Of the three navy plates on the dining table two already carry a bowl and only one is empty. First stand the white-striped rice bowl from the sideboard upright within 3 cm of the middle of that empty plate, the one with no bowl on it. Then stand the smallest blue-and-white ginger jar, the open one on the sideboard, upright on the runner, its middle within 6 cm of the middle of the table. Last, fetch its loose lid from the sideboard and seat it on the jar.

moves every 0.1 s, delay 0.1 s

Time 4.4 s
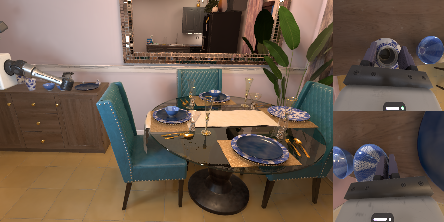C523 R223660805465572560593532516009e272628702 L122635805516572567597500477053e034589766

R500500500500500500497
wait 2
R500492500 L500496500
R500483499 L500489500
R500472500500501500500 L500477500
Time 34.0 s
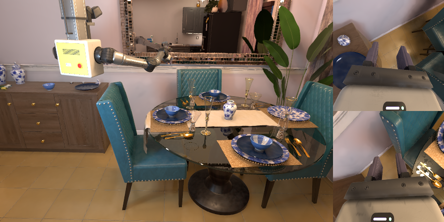C523 R501596809536571560585500448035e459583706 L328601819543571556580499439047e229558778

B497510515
hold
hold
hold
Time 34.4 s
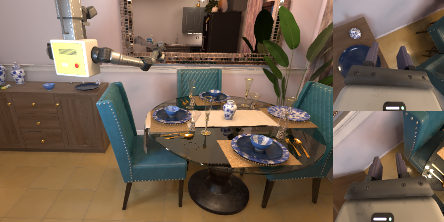C523 R488596819533571562588500452035e451583713 L314601820540571558583499444047e218558773

hold
hold
hold
hold
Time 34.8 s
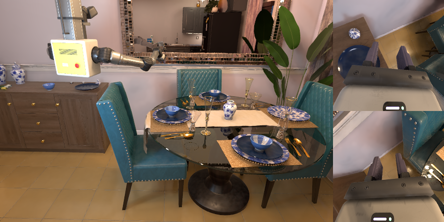C523 R489596818533571562588500452035e452583713 L316601820540571558583499444047e218558774

L495504506500497500508
L489510513500494500500
L484517521501490500500
L479523528501488500500
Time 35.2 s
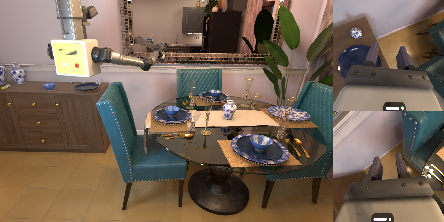C523 R489596818533571562588500452035e452583713 L314602822538571559584499446047e218559773

L476528532501486500500
L474531534502485500500
L475533534502485500500
L476534534501486500500
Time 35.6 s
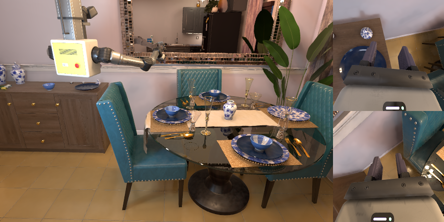C523 R489596818533571562588500452035e452583713 L305613834526570566593500463055e218565773

L477535534501486500500
L478535534501487500500
L481537533501489499500
L484538532501490500500
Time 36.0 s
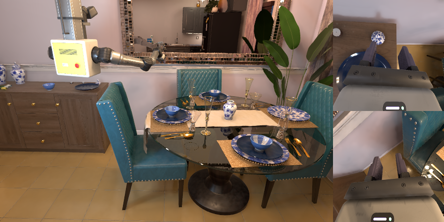C523 R489596818533571562588500452035e452583713 L294628849512569571599500484055e223573775

L488536528501492500500
L492531523501494500500
L496523516
L499516510
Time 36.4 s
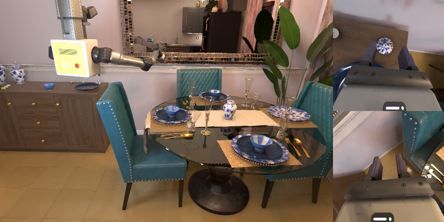C523 R489596818533571562588500452035e452583713 L287644862502568573600500497055e232582777

L500508505
hold
hold
hold
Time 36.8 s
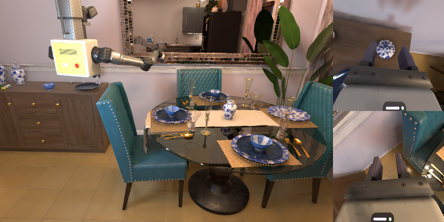C523 R489596818533571562588500452035e452583713 L286650866501568573600500498055e235585777

hold
L500504505
L500509510
L500515513
L500518513
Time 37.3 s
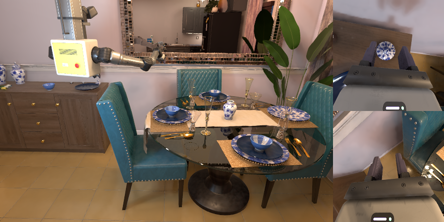C523 R489596818533571562588500452035e452583713 L286651868501568573600500498055e238586777

L500518509
L500516504
L499513500
L500511499
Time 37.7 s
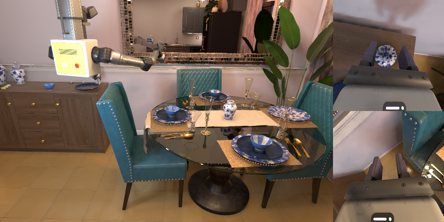C523 R489596818533571562588500452035e452583713 L286658872501568573600500498055e245591778

L500506500
hold
L499500500500499500500
L500500500500499500492
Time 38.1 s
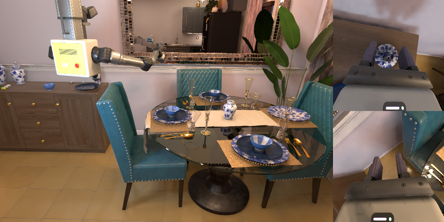C523 R489596818533571562588500452035e452583713 L286662872501568573600500498055e246592777

hold
hold
hold
L499500500500500500492
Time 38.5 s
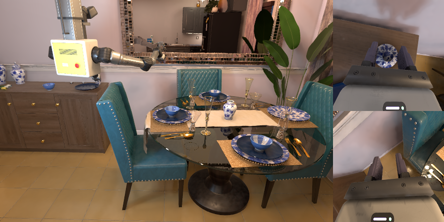C523 R489596818533571562588500452035e452583713 L286662872500568573600500499047e247592777

hold
L500500500500500500492
hold
L500500500500500500492
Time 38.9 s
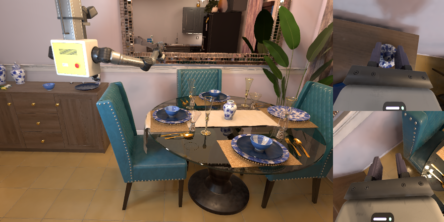C523 R489596818533571562588500452035e452583713 L286662872500568573600500499031e246592777

hold
L500500500500500500492
hold
hold
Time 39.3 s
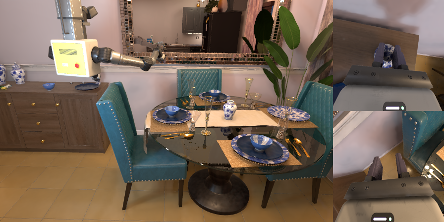C523 R489596818533571562588500452035e452583713 L286662872500568573600500499022e246592777

hold
L500492500
L500483500
L503472499500502500500e486480503
L508465495500504500500
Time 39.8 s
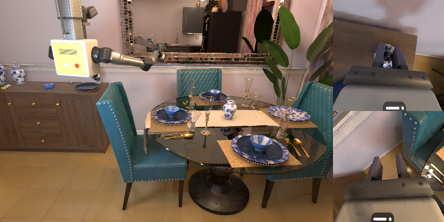C523 R489596818533571562588500452035e452583713 L286659872500568573600500499022e244590778

L514460491500507500500
L520459486500510500500
L525460483500511500500
L528462482499512500500
